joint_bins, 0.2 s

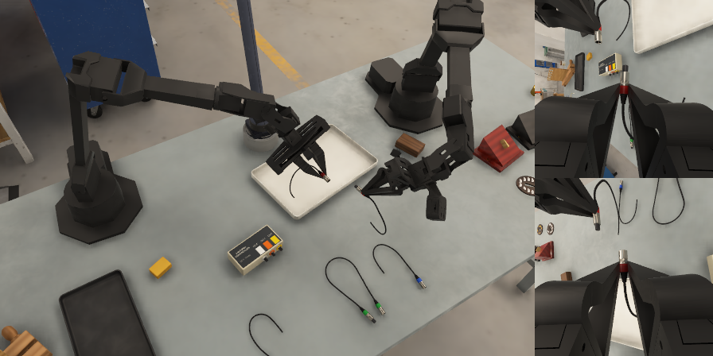R joints 68 15 89 -16 42 -109, 300 20 172, 39 47 -79, 19 -88 -42, 8. L joints 31 21 87 53 72 11, 385 92 164, -29 -71 -64, -9 68 -72, 8. Camera 843 -341 938, -58 25 -77, 39 92 0

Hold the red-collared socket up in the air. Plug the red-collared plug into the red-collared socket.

136 128 129 127 123 133 0 138 126 138 143 112 131 0
